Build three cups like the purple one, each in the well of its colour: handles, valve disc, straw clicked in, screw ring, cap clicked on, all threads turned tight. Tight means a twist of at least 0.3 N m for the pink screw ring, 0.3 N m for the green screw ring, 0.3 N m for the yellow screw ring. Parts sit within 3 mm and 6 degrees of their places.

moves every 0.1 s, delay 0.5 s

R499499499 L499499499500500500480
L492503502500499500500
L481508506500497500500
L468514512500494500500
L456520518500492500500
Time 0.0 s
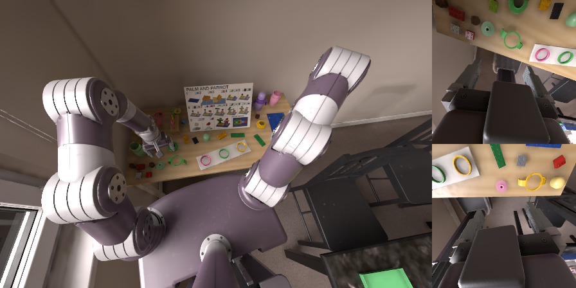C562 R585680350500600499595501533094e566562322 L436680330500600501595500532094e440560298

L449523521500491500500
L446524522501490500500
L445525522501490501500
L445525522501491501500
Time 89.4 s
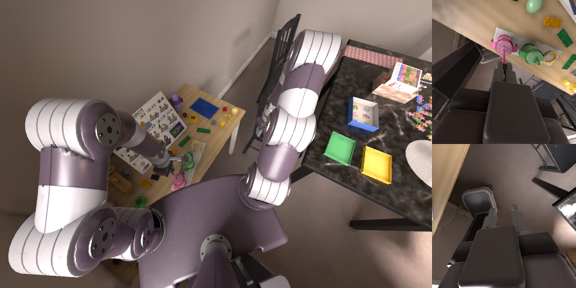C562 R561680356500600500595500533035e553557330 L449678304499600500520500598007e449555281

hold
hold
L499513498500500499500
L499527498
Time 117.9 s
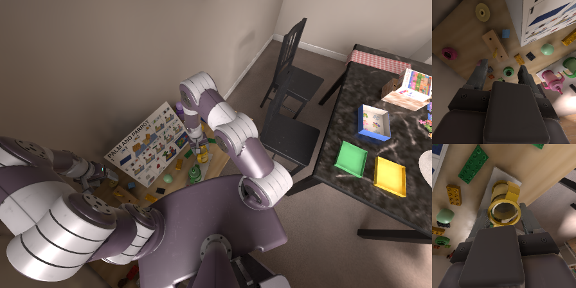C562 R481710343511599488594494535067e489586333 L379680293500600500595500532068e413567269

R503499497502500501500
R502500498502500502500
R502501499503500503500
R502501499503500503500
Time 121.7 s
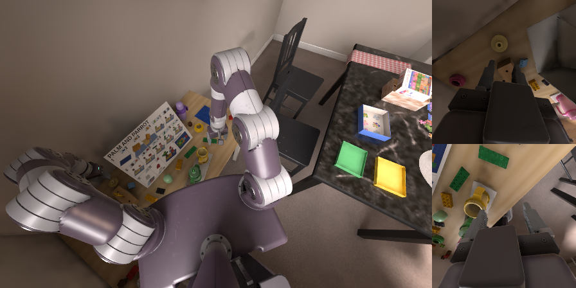C562 R509695355499600500594501534081e516569338 L352713304501600499595499532040e390603280

R561483493500501499500 L501499500
R557484491
R546487490
R533491492
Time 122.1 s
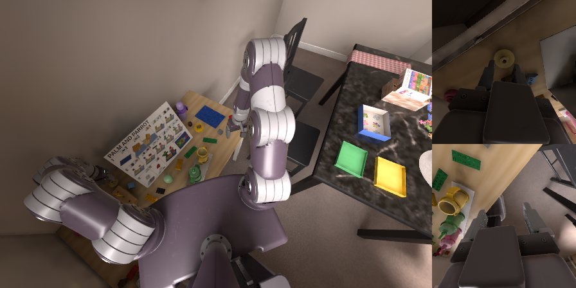C562 R534687359499600500594501533081e536563337 L348727305501600500595499532040e388618281

R518495495
hold
hold
hold
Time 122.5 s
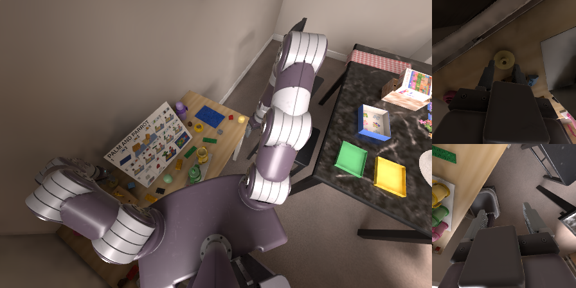C562 R556681356499600500595501532081e551558331 L348727306500600500595500532040e387618281

hold
hold
hold
hold
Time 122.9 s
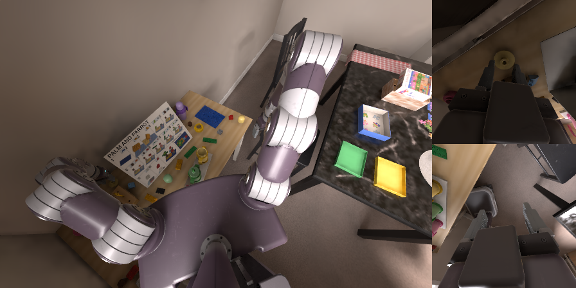C562 R561680355500600500595500533081e554558330 L348727306500600500595500532040e387618281

L501506500
L501514499
L502518499
L501516499
R501499499 L501509499
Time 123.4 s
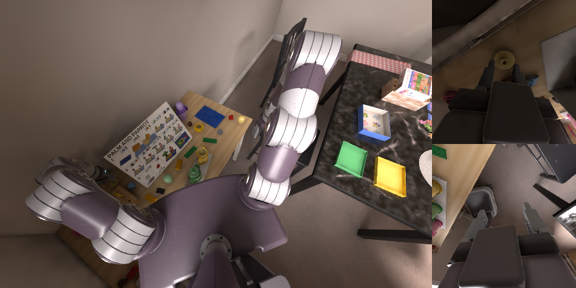C562 R561680355500600500595500533081e554558330 L348727306500600500595500532040e387618281

hold
hold
L500499500500500500460
L500499500
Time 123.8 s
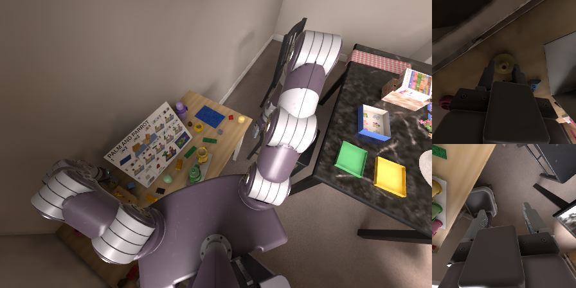C562 R561680355500600500595500533081e554558330 L349734306500600500595500532040e387624281

hold
hold
L501499499
hold
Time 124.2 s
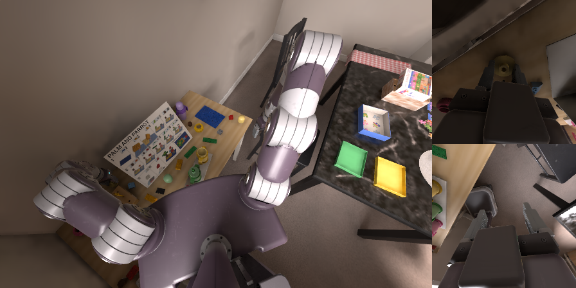C562 R561680355500600500595500533081e554557330 L348735306500600500595500532026e387625281

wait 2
L500486499
L501472499
L505461497
L512457493
L522454487
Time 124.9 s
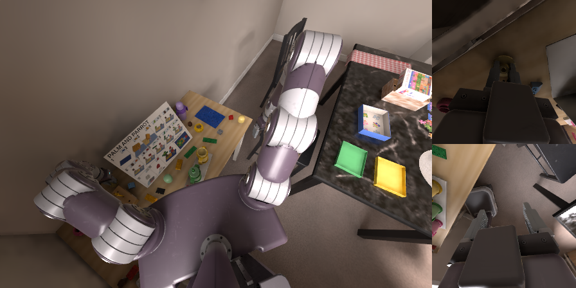C562 R561680355500600500595500533081e554557330 L348735306500600500595500532021e387625281

L532452482
L538453479
L541457477e530452483
Re500500501 L545468474e530461483
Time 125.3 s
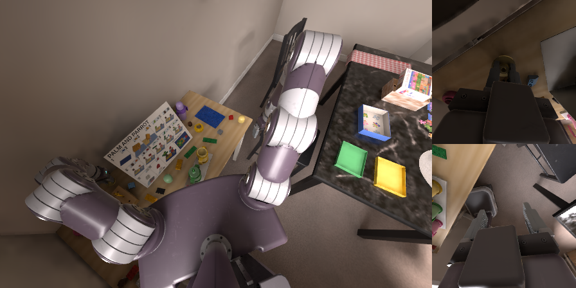C562 R561680355500600500595500533081e554557330 L351721304499600500595500532021e389610280

L548480473
L544491479
L539497489
L540501505
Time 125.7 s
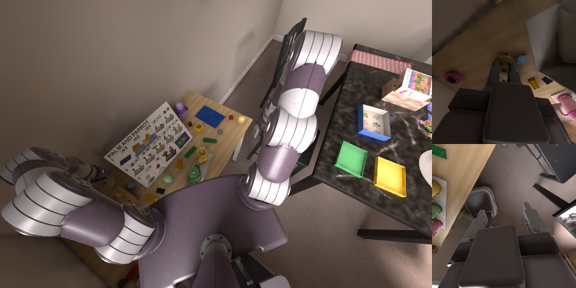C562 R561680355500600500595500533081e554558330 L365702296499600501595501532021e399587275

L545501518
L550501527500500500500
L554502529
L555502530
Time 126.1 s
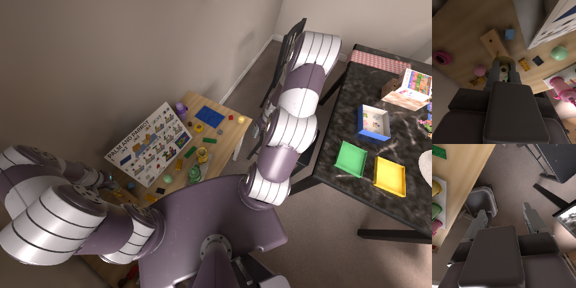C562 R561680356500600500595500533081e553558330 L383697289499600500595500532021e409577271

L556501529
L556501530
L555502530e535505517
Re501501501 L555502531e535507514
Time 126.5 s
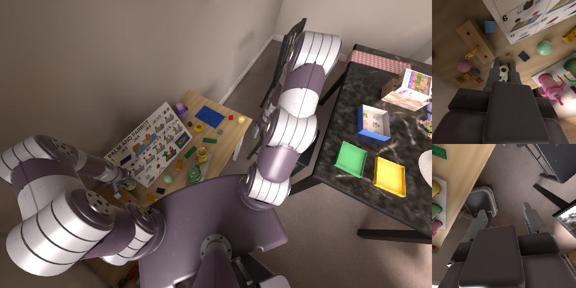C562 R561680355500600500595500533081e553558330 L401697297499600499595501532021e420576279

L556502530
L556501530
L555502531
L555502531
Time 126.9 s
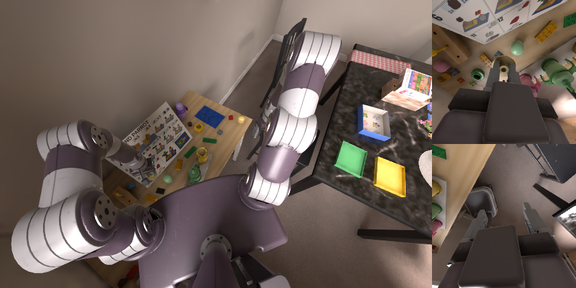C562 R561680355500600500595500533081e553558330 L427698312499600500595501532021e435576287

L555502530500500499500
L554502529
L551502528
L541504522
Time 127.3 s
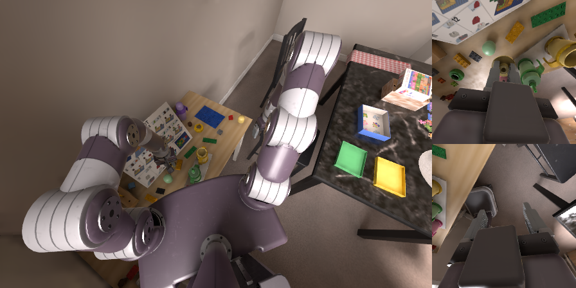C562 R561680355500600500595500533081e553558330 L450699325499600500595501532021e449580294

L529506515
L515504508
hold
hold
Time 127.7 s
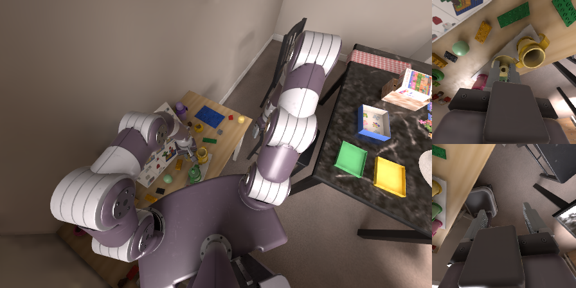C562 R561680355500600500595500533081e553558330 L470701336499600499595501532021e462586300

hold
hold
hold
L499500499
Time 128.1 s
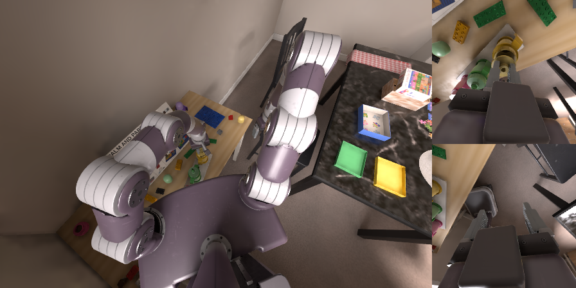C562 R561680355500600500595500533081e553558329 L481703342500600500595501532021e467590302

hold
hold
L499499499
hold
hold
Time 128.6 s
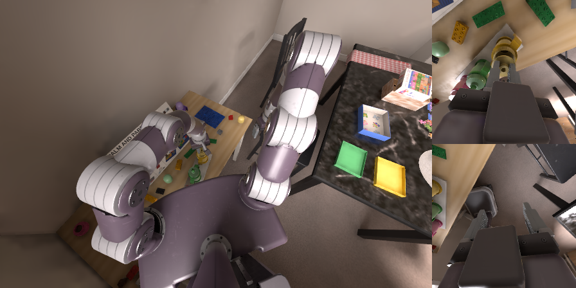C562 R561680355500600500595500533081e553558330 L481703342500600500595500532021e467590302

L499500500502500499500
L499501502506500498500
L499501503508500497500
L499501503509500497500
L499502502510500497500
L499503500511500496500
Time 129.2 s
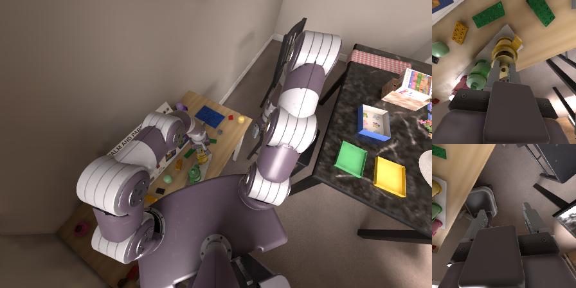C562 R561680355500600500595500533081e553558330 L481703342500600500595500532021e466590302

L499503499509500497500
L500502499
L500501498
L499500496
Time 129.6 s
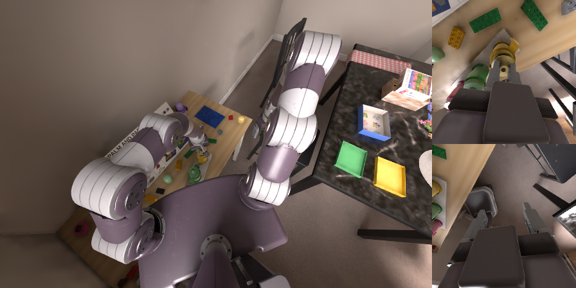C562 R561680355500600500595500533081e553558330 L480704344505599514594491532021e465589299

L498500494
L498500494
L498500496498500500500
L499500499493500502500
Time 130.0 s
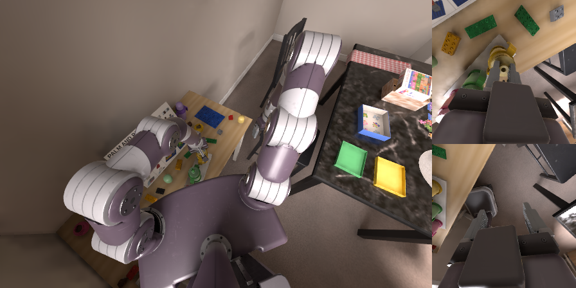C562 R561680355500600500595500533081e553558330 L481705344507597521594486531021e465590298

L500501500490500503500
L500502501489500504500
L500503501490500503500
L500503501492500503500
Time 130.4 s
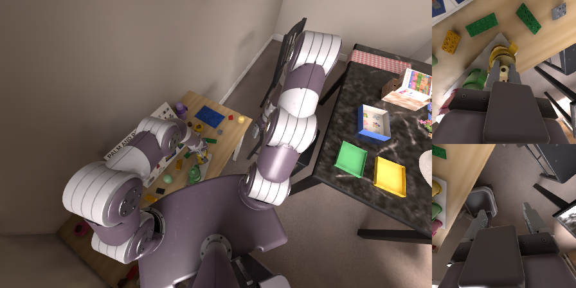C562 R561680355500600500595500533081e553558330 L480706343507598520594487531021e464589298

L500502501495500502514
L500500500
hold
hold
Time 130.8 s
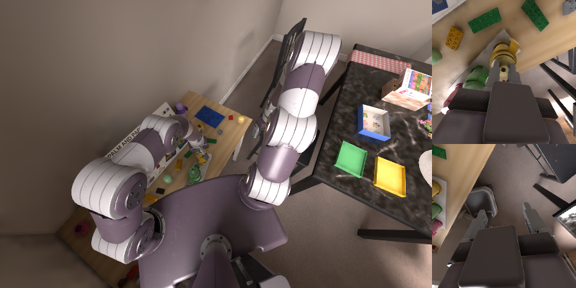C562 R561680355500600500595500533081e553558330 L480707343502600507595495532021e466593302

hold
hold
L498488498500500500523
L494478496500498500500
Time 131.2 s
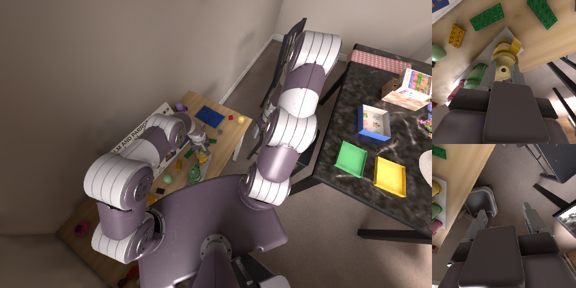C562 R561680355500600500595500533081e553558330 L480708344500600500595500532035e467594304

L483480489500494500500e488482489
L470489480500490500500
L458496473499486500500
L450498468499483500500
L447499466500481500500
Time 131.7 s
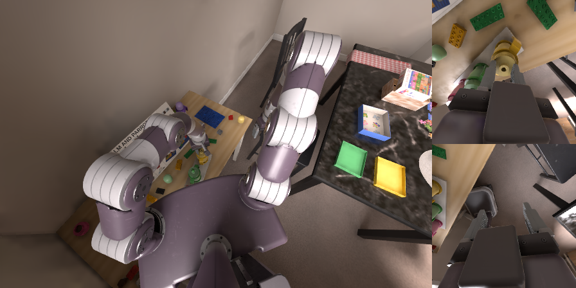C562 R561680355500600500595500533081e553558329 L479703343500600500594500533058e466590302

L446499465500481501500
L446500464499481501500
L446500464499481501500
L446500464499481501500
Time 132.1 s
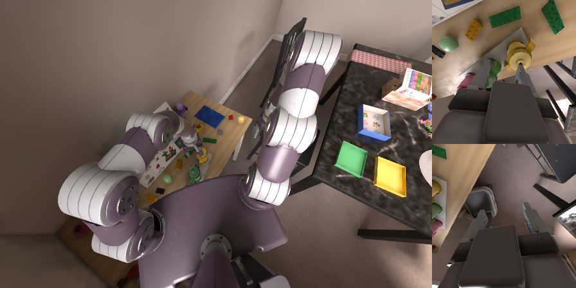C562 R561680355500600500595500533081e553558330 L463700333501600500586499551058e456583297

L446499465499481501500
L446499465500481501500e466496481
L445499465500481501500e465499479
L445500464499481501500e465500479
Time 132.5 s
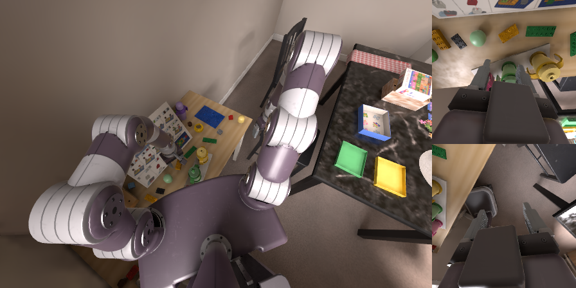C562 R561680355500600500595500533081e553558330 L441700319501600500569499573058e442579291

L446500465499481501500e466501479
L446500465499481502500e468502478
L445499465499481502500e469503478
Re501500502 L445499465499480501500e470505476
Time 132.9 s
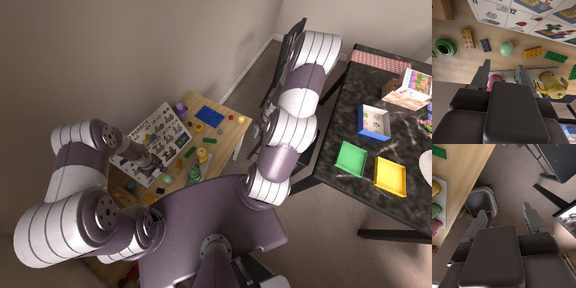C562 R561680355500600500595500533081e553558330 L421699306501600501549499587058e427577283

L446500465499481501500
L446501465499481501500
L446502465499481501500
L446509466499481501500
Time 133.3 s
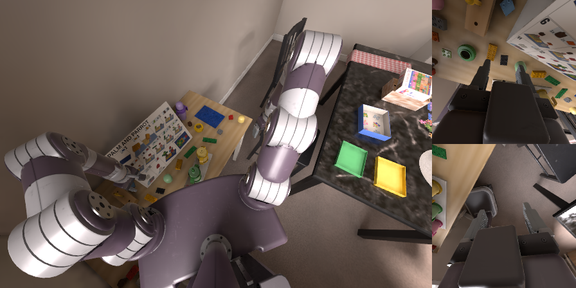C562 R561679355500600500595500533081e553557329 L398699292501600501523499597058e413577273

L448517467499482501500
L449523467499483501500
L450526468499483502500
L451527469499483502500
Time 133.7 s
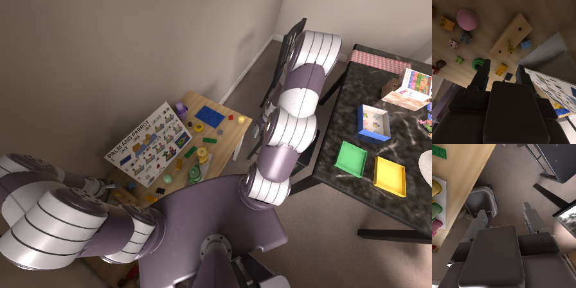C562 R561680355500600500595500533081e553558330 L375700278501600501495499600058e401581263

L452527469499483501500
L453527469499483501500
L456526471499484502500
L466521477500488502500
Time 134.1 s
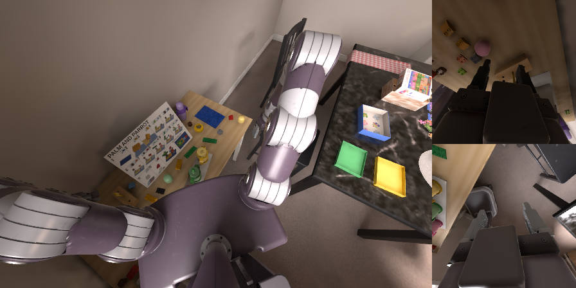C562 R561680355500600500595500533081e554558330 L351709263501600501466500594058e388594255

L476516484500492502500
L488508491500495501500
L496503497
hold
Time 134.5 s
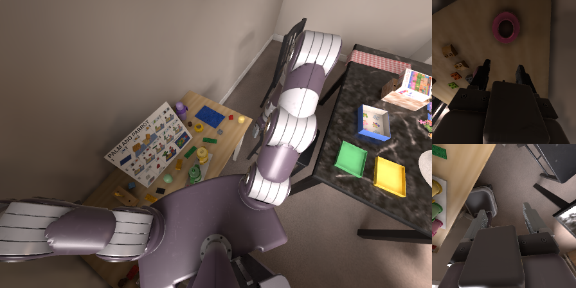C562 R561680355500600500595500533081e554558330 L333719251501600500446501584058e378613248

hold
hold
hold
L502499500
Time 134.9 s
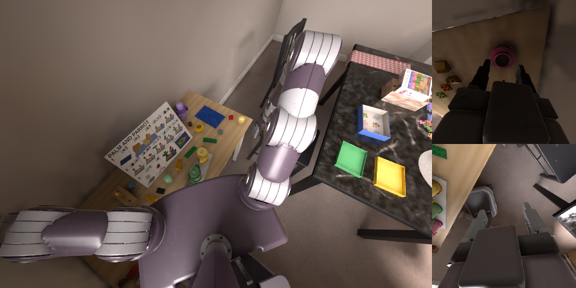C562 R561680356500600500595500533081e554558330 L324725246501600500437500578058e376621245

hold
hold
L502499499
hold
hold
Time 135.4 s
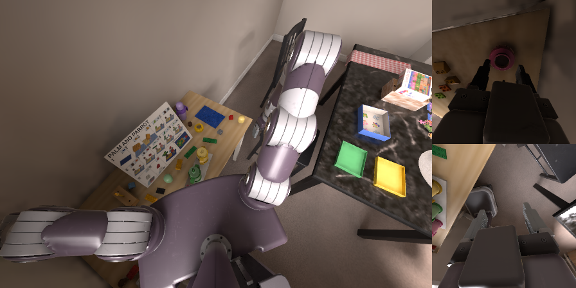C562 R561680355500600500595500533081e554558330 L324725246500600500438500578058e376621245

L501506497
L502513496
L502516496499500501500
L500513498
L501508499
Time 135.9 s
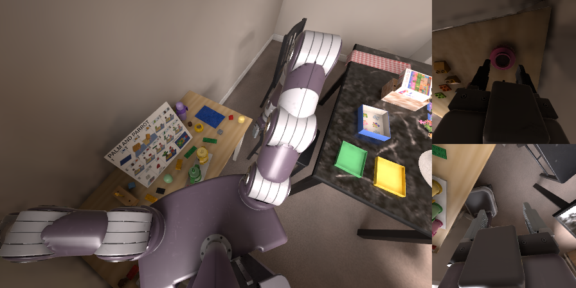C562 R561680355500600500595500533081e554558330 L325725246500600500438500578058e376621245

hold
hold
L500498500500500500460
L500499500500500500460
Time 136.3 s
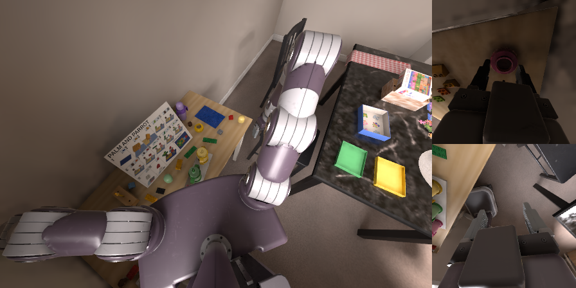C562 R561680356500600500595500533081e554558330 L325731245500600499438500578058e376627245

L501499500500500500460
L501499499
hold
hold
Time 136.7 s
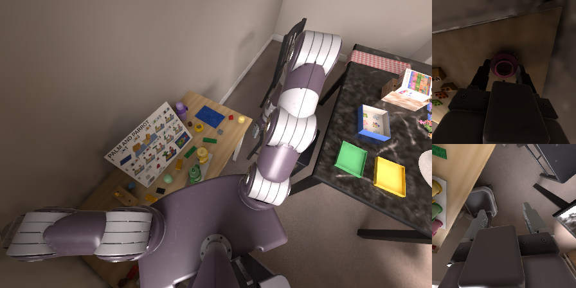C562 R561680355500600500595500533081e554558330 L325732245500600499438500578056e376627245

hold
L501485500
L502471500
L506464504
L513464509
Re500500499 L526465520e515458512
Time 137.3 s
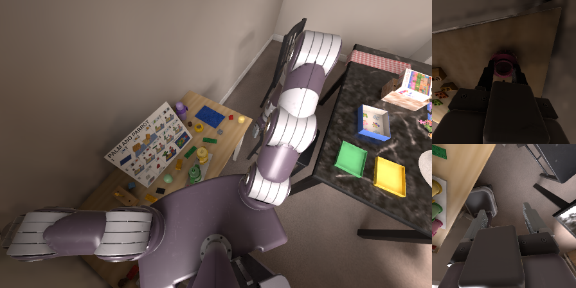C562 R561680355500600500595500533081e554558330 L325732245500600499438501578041e376627245

L538466530
L544468535
L547469537
L548470536
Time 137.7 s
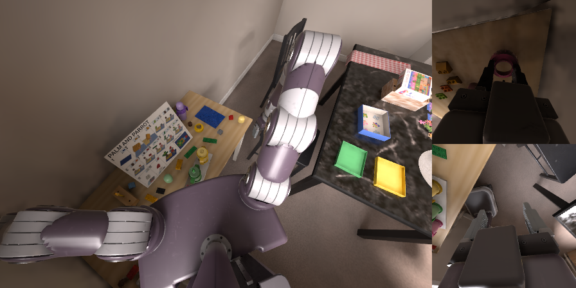C562 R561680356500600500595500533081e554558330 L327719247499600499437500578041e377613246

L549471535
L550474534
L550479534
L553488534
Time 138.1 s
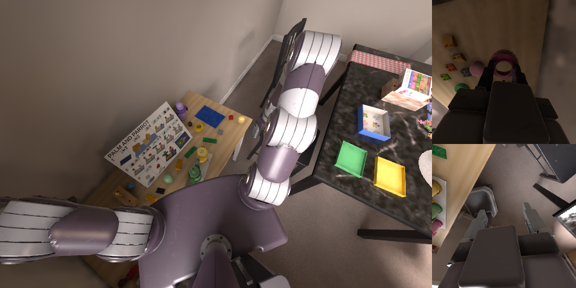C562 R561680355500600500595500533081e554558330 L341707259499600499438500578041e387594254

L555496534
L555501533
L555505532
L556510531
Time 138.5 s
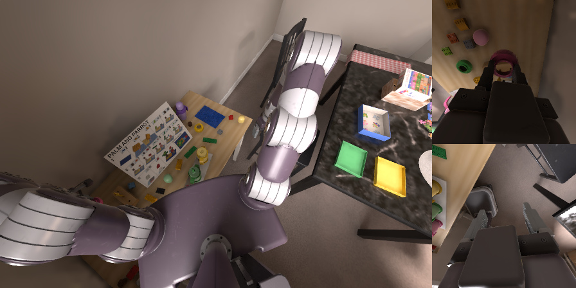C562 R561680355500600500595500533081e553558330 L364695276499600499438500578041e400579263

Re500500500 L556515530e528508523
L554522527
L552528525
L550531523
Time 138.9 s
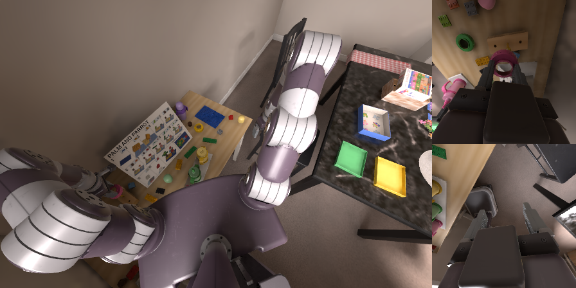C562 R561680355500600500595500533081e553558330 L384694289499600499438500578041e412575272

L547531521501500500500
L539526516
L529519511
L516510506
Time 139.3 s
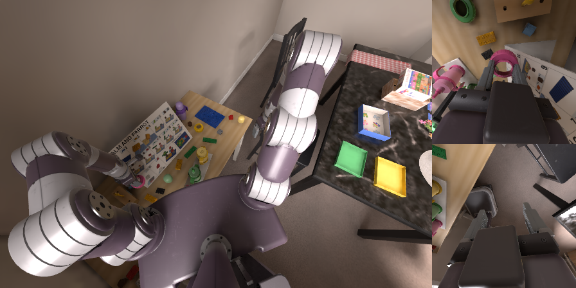C562 R561680355500600500595500533081e553558330 L407702301499600499438500578041e423581283

L506503501
hold
hold
hold
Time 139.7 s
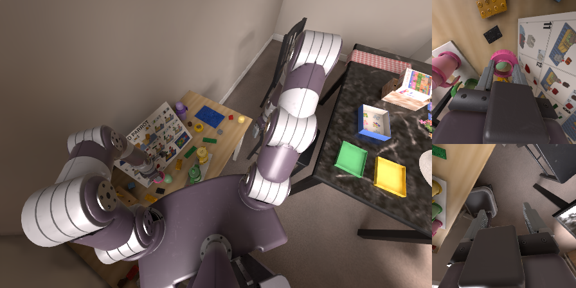C562 R561680355500600500595500533081e553557329 L426715310499600499438500578041e432591292

hold
L499500499
hold
hold
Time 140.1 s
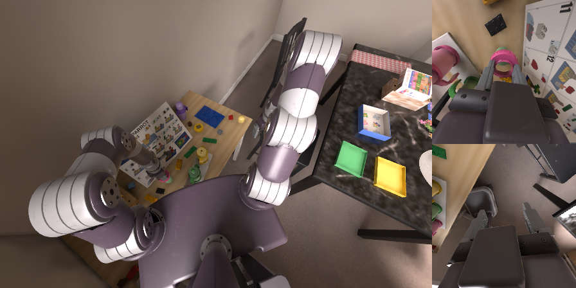C562 R561680355500600500595500533081e553557330 L428716311499600500438500578041e433592293

L499499499
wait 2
B497499504
B487497516
B473494533
L501498496 B460490549
B451487561
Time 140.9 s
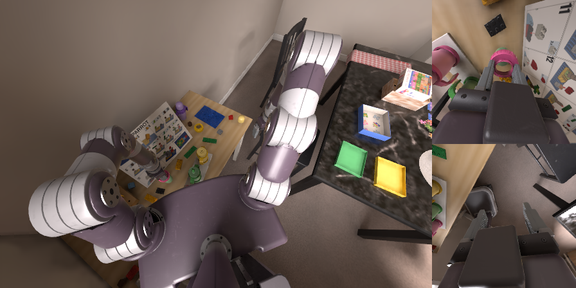C562 R561680355500600500595500533081e553557330 L427716311499600500438500578041e433592293

B446486567
B446486567
B451487561
B459489551
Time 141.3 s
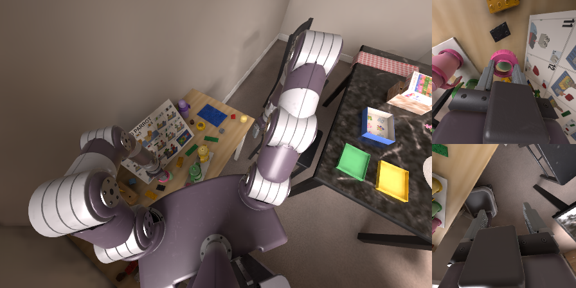C563 R562680354500600499595500532081e555557327 L428716309500600499438500578041e434591290

B471493537
B484496520
hold
hold
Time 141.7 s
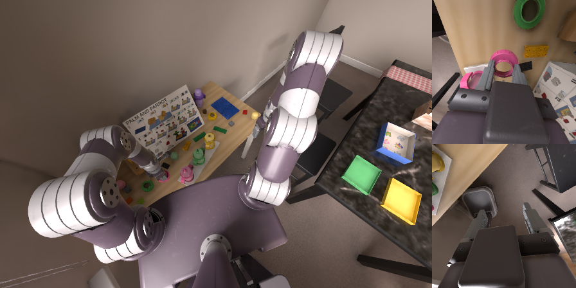C562 R561679356500600500595500533081e553558331 L427716312499600500438499578041e433592294

hold
hold
hold
hold
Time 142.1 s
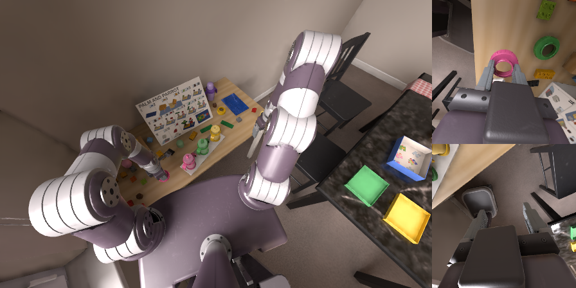C562 R561679356500600500595500533081e552558332 L427716312499600500438499578041e432592295

hold
hold
L501498500
L508490503500497500500
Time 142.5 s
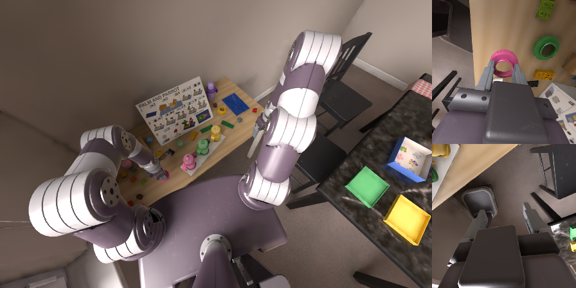C563 R561680355500600500595500533081e554557329 L427716311499600500438500578041e433592292

L516481506500495500500
L525470511500492500500
L533462516500489499500
L537458518500488499500
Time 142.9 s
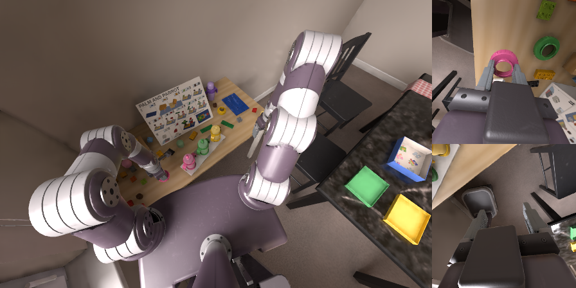C562 R561680355500600500595500533081e553558330 L427716311499600500438500578041e433592293

L538457518500488499500
L536463517500488499500
L533472515499489499500
L526488511499491499500
